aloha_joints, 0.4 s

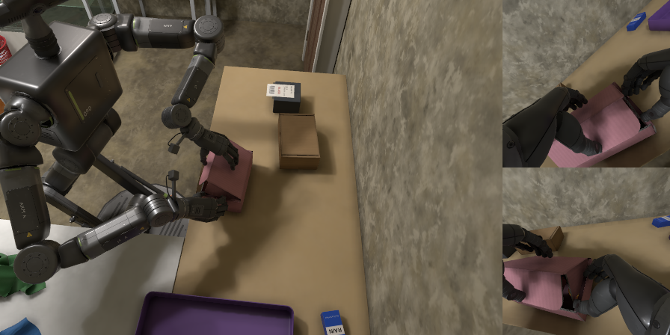R joints 36 47 -53 108 54 -39 63, 463 -82 86, -7 72 -70, 100 5 -5, 51, tips 17 14 125, 21 79 125, 4 81 126, -13 80 122, -27 82 109. L joints 92 19 -108 113 42 -85 108, 453 21 130, 10 1 -100, -99 -11 -10, 82, tips 14 3 124, 21 -94 126, 4 -94 125, -12 -95 121, -27 -95 107. Torso joints 321. Base. Camera 743 -601 1053, -16 56 -81, 96 29 1
[1.608, 0.339, -1.877, 1.970, 0.735, -1.479, 1.893, 0.86, 0.014, 0.003, 0.124, 0.021, -0.094, 0.126, 0.004, -0.094, 0.125, -0.012, -0.095, 0.121, -0.027, -0.095, 0.107, 0.624, 0.817, -0.921, 1.890, 0.941, -0.676, 1.101, 0.53, 0.017, 0.014, 0.125, 0.021, 0.079, 0.125, 0.004, 0.081, 0.126, -0.013, 0.080, 0.122, -0.027, 0.082, 0.109, 0.321, 0.000, 0.000, 0.000]

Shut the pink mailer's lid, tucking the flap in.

[1.576, 0.329, -1.914, 1.911, 0.703, -1.424, 1.894, 0.71, 0.015, -0.001, 0.125, 0.021, -0.094, 0.125, 0.004, -0.094, 0.125, -0.012, -0.095, 0.121, -0.027, -0.095, 0.106, 0.609, 0.812, -0.930, 1.881, 0.917, -0.668, 1.094, 0.51, 0.000, 0.016, 0.123, 0.019, 0.078, 0.126, 0.005, 0.081, 0.125, -0.013, 0.081, 0.122, -0.027, 0.082, 0.109, 0.320, 0.000, 0.000, 0.000]
